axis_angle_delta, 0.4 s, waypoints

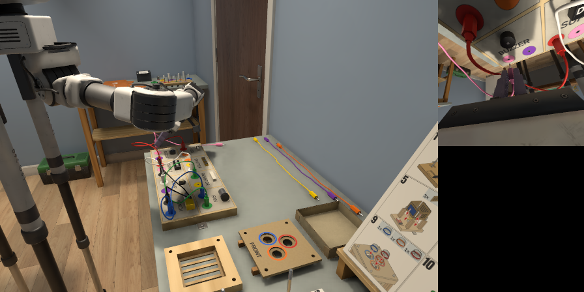R 493 89 871, -60 15 -79, -25 -97 0, 12. Base. Camera 455 -869 1285, 25 87 -43, 96 -28 -3

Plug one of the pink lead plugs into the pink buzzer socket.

position: 0.0 0.0 -0.8; rotation: -0.09 -0.90 -0.42 0.1; gripper: 0.0
base: 0.0 0.0 0.0
